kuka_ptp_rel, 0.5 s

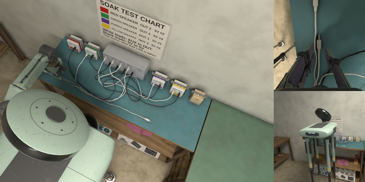R joints -110 102 87 107 -100 -89 -89, 497 402 45, 0 3 -100, 100 3 0, 28. Torso joints 592. Base. Camera 87 -270 1225, 41 13 -90, 44 -90 7

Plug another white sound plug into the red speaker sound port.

PTP_REL {A1 -0.03, A2 -0.48, A3 2.30, A4 0.43, A5 1.15, A6 2.10, A7 -0.04}
GRIP(19.9)
SET_torso({t1 -1.5})
